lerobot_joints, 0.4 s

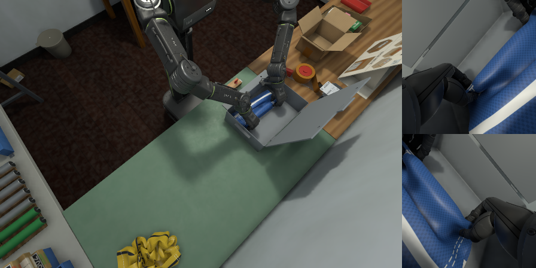R joints 80 18 -124 74 43 -34 83, 600 -72 20, -1 0 -100, 98 21 -1, 5, tips 13 21 105, 19 39 104, 3 39 106, -10 39 102, -23 40 92. L joints 74 27 -112 75 41 -36 70, 603 115 20, 0 0 -100, -98 21 0, 4, tips 13 -27 104, 18 -44 105, 3 -43 104, -11 -40 103, -23 -40 92. Torso joints 782. Base. Camera 724 -534 951, -26 23 -94, 67 74 -1
{"right_j1.pos": 80.4, "right_j2.pos": 18.4, "right_j3.pos": -124.0, "right_j4.pos": 73.7, "right_j5.pos": 42.6, "right_j6.pos": -34.5, "right_j7.pos": 82.7, "right_grip.pos": 6, "right_thumb_x.pos": 13.3, "right_thumb_y.pos": 21.4, "right_thumb_z.pos": 104.6, "right_index_x.pos": 18.6, "right_index_y.pos": 38.6, "right_index_z.pos": 104.4, "right_middle_x.pos": 2.5, "right_middle_y.pos": 38.7, "right_middle_z.pos": 105.5, "right_ring_x.pos": -10.4, "right_ring_y.pos": 38.6, "right_ring_z.pos": 102.0, "right_little_x.pos": -22.7, "right_little_y.pos": 40.2, "right_little_z.pos": 92.1, "left_j1.pos": 74.1, "left_j2.pos": 27.3, "left_j3.pos": -112.3, "left_j4.pos": 75.4, "left_j5.pos": 40.6, "left_j6.pos": -36.0, "left_j7.pos": 70.5, "left_grip.pos": 5, "left_thumb_x.pos": 13.3, "left_thumb_y.pos": -27.1, "left_thumb_z.pos": 104.2, "left_index_x.pos": 17.7, "left_index_y.pos": -44.2, "left_index_z.pos": 105.2, "left_middle_x.pos": 3.2, "left_middle_y.pos": -43.1, "left_middle_z.pos": 104.0, "left_ring_x.pos": -10.9, "left_ring_y.pos": -40.0, "left_ring_z.pos": 103.3, "left_little_x.pos": -22.7, "left_little_y.pos": -40.4, "left_little_z.pos": 91.9, "t1.pos": 781.7, "forward.pos": 0.0, "left.pos": 0.0, "turn_left.pos": 0.0}

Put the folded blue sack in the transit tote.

{"right_j1.pos": 79.9, "right_j2.pos": 17.3, "right_j3.pos": -124.0, "right_j4.pos": 70.7, "right_j5.pos": 46.6, "right_j6.pos": -33.1, "right_j7.pos": 79.0, "right_grip.pos": 10, "right_thumb_x.pos": 12.8, "right_thumb_y.pos": 20.4, "right_thumb_z.pos": 104.1, "right_index_x.pos": 19.0, "right_index_y.pos": 52.6, "right_index_z.pos": 106.9, "right_middle_x.pos": 2.6, "right_middle_y.pos": 52.7, "right_middle_z.pos": 106.6, "right_ring_x.pos": -11.9, "right_ring_y.pos": 55.7, "right_ring_z.pos": 104.0, "right_little_x.pos": -25.3, "right_little_y.pos": 54.3, "right_little_z.pos": 93.6, "left_j1.pos": 74.7, "left_j2.pos": 25.9, "left_j3.pos": -113.2, "left_j4.pos": 72.8, "left_j5.pos": 44.8, "left_j6.pos": -35.4, "left_j7.pos": 67.4, "left_grip.pos": 13, "left_thumb_x.pos": 12.7, "left_thumb_y.pos": -22.6, "left_thumb_z.pos": 103.8, "left_index_x.pos": 17.8, "left_index_y.pos": -55.2, "left_index_z.pos": 106.2, "left_middle_x.pos": 3.2, "left_middle_y.pos": -57.1, "left_middle_z.pos": 105.9, "left_ring_x.pos": -12.5, "left_ring_y.pos": -56.0, "left_ring_z.pos": 104.2, "left_little_x.pos": -26.3, "left_little_y.pos": -55.9, "left_little_z.pos": 93.9, "t1.pos": 780.6, "forward.pos": 0.1, "left.pos": 0.1, "turn_left.pos": 0.0}
